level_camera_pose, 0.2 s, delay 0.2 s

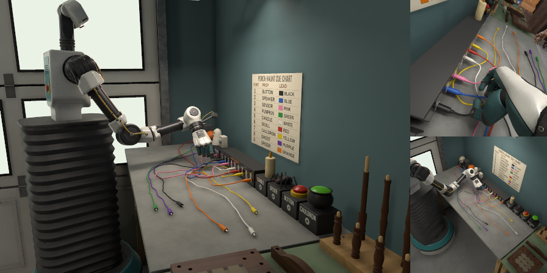R 19 372 1388, 23 97 9, 24 3 -97, 9, tips 18 30 107, 18 64 108, 7 43 74, -10 40 66, -21 39 59. Base. Camera 419, 0 19 98, 100 2 0
R505593597523597509524503403009t500500500i500500500m500500500r500500500l500500500 B500500500

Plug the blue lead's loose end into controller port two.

R508594598523597509523504403009t500499499
